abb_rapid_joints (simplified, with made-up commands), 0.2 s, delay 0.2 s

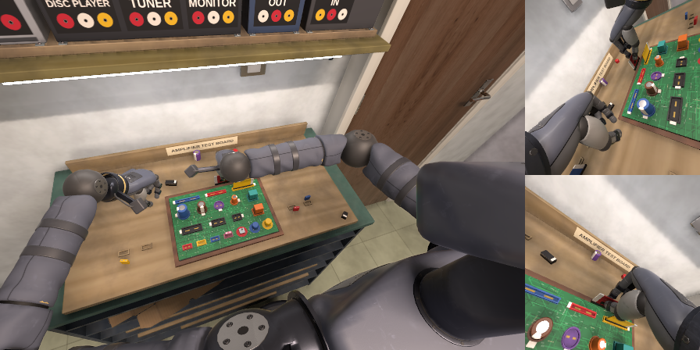R joints 82 -6 -94 79 41 -88 95, 558 137 99, 8 -1 -100, 99 -13 8, 0, tips 15 39 124, 17 52 126, 6 45 67, -10 41 59, -21 41 54. L joints 44 73 -45 100 95 -56 -26, 523 349 107, 3 -4 -100, -73 68 -5, 5, tips 15 -32 124, 16 -61 125, 6 -44 74, -10 -40 66, -21 -39 60. Torso joints 718. Camera 78 252 739, 55 -29 -78, -34 -93 11
T_ROB_R: MoveAbsJ [82.0,-6.0,-94.0,79.0,40.9,-88.3,95.3], v10, fine, tool0;
T_ROB_R: g_MoveTo 0.0;
T_ROB_R: Set_thumb [14.9,39.0,124.3];
T_ROB_R: Set_index [16.6,51.6,125.6];
T_ROB_R: Set_middle [6.3,44.6,66.7];
T_ROB_R: Set_ring [-9.7,41.0,59.3];
T_ROB_R: Set_little [-21.4,40.8,53.7];
T_ROB_L: MoveAbsJ [43.7,72.8,-44.7,100.1,94.7,-55.9,-25.9], v10, fine, tool0;
T_ROB_L: g_MoveTo 5.3;
T_ROB_L: Set_thumb [15.0,-31.9,124.0];
T_ROB_L: Set_index [15.8,-60.9,125.0];
T_ROB_L: Set_middle [6.3,-43.5,74.1];
T_ROB_L: Set_ring [-10.0,-40.2,66.4];
T_ROB_L: Set_little [-20.9,-39.0,59.8];
Set_torso [717.8];

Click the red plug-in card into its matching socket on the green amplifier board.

T_ROB_R: MoveAbsJ [77.6,-10.2,-93.0,75.7,36.5,-88.6,94.4], v100, fine, tool0;
T_ROB_R: Set_thumb [15.9,45.6,122.4];
T_ROB_R: Set_index [17.5,45.4,123.6];
T_ROB_R: Set_middle [6.3,44.6,66.6];
T_ROB_R: Set_ring [-9.8,41.2,59.1];
T_ROB_R: Set_little [-21.0,40.8,53.6];
T_ROB_L: MoveAbsJ [46.9,71.2,-46.0,88.8,89.3,-52.9,-18.2], v300, fine, tool0;
T_ROB_L: g_MoveTo 5.6;
T_ROB_L: Set_thumb [15.1,-31.7,124.1];
T_ROB_L: Set_index [15.7,-61.4,125.1];
T_ROB_L: Set_middle [6.2,-43.4,74.6];
T_ROB_L: Set_ring [-10.1,-40.2,66.4];
T_ROB_L: Set_little [-20.6,-39.0,60.0];
Set_torso [719.4];
